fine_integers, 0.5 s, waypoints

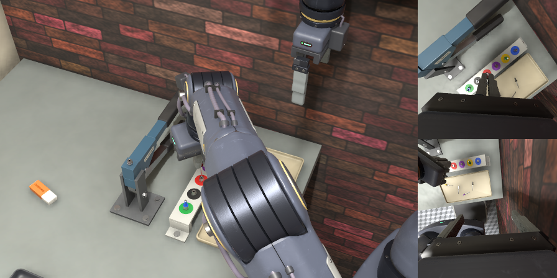R 349 -278 1032, 0 0 -100, 0 -100 0, 110. L 496 -143 874, 19 -17 -97, -65 -76 0, 4. Camera 151 464 1688, 32 -60 -74, -89 -46 -2
34883,-27792,103213,-31395,0,33,11000,49578,-14275,87402,28403,-10530,3692,354

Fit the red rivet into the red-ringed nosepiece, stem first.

34867,-27777,103218,-31407,-4,15,11000,49546,-14278,86990,28401,-10522,3707,0
